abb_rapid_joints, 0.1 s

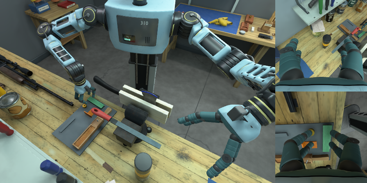R joints 30 72 -56 131 -118 83 77, 334 -258 66, 0 0 -100, -93 38 0, 44, tips 19 -30 131, 19 30 131, -19 30 131, -19 -30 131. L joints 73 44 -33 67 -87 90 -132, 623 263 388, 36 -65 -67, -87 -49 0, 112, tips 19 66 131, 19 -66 131, -19 -66 131, -19 66 131. Torso joints 794. Base. Camera 782 142 753, -62 -13 -77, -20 98 0
T_ROB_R: MoveAbsJ [30.4,71.8,-55.6,130.6,-117.6,83.0,77.3], vmax, fine, tool0;
T_ROB_R: g_MoveTo 44.0;
T_ROB_R: Set_thumb [18.6,-30.1,130.7];
T_ROB_R: Set_index [18.6,30.0,130.8];
T_ROB_R: Set_middle [-18.6,30.2,131.0];
T_ROB_R: Set_ring [-18.6,-29.6,130.9];
T_ROB_L: MoveAbsJ [72.7,43.7,-33.2,67.4,-86.9,90.0,-132.1], vmax, fine, tool0;
T_ROB_L: g_MoveTo 111.7;
T_ROB_L: Set_thumb [18.6,66.1,131.1];
T_ROB_L: Set_index [18.6,-66.1,131.0];
T_ROB_L: Set_middle [-18.6,-66.1,131.0];
T_ROB_L: Set_ring [-18.6,66.1,131.0];
Set_torso [793.6];
Set_base [0.0,0.0,0.0];

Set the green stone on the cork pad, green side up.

T_ROB_R: MoveAbsJ [28.3,71.7,-57.3,131.4,-120.7,81.3,79.0], vmax, fine, tool0;
T_ROB_R: g_MoveTo 44.4;
T_ROB_R: Set_thumb [18.6,-30.3,130.8];
T_ROB_R: Set_index [18.6,30.4,130.9];
T_ROB_R: Set_middle [-18.6,30.5,131.2];
T_ROB_R: Set_ring [-18.6,-29.3,131.0];
T_ROB_L: MoveAbsJ [72.7,43.7,-33.2,67.5,-86.8,90.0,-132.1], vmax, fine, tool0;
T_ROB_L: Set_middle [-18.6,-66.2,131.0];
T_ROB_L: Set_ring [-18.6,66.2,131.0];
Set_base [-0.1,0.2,0.0];
